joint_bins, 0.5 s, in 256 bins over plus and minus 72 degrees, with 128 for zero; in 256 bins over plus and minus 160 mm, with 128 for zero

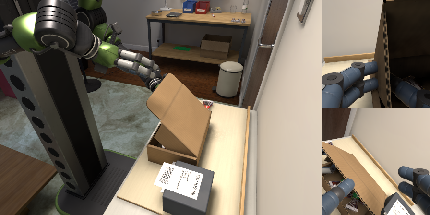R joints -11 -35 141 40 -84 23, 364 -61 1087, 78 40 -48, 62 -59 52, 59, tips 0 -39 145, 12 38 147, -12 38 146. L joints -4 -23 83 104 -44 -31, 451 115 887, 98 -12 -16, -14 -98 -14, 0, tips 0 11 144, 12 -5 145, -12 -3 142. Torso joints 756. Base. Camera 584 -501 1333, -30 74 -60, 93 37 -2

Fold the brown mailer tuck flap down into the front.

113 166 107 117 92 132 120 128 128 128 128 128 128 128 128 128 128 128 128 128 128 128 0 128 128 128 128 128 128 128 127 129 128 128 128 128
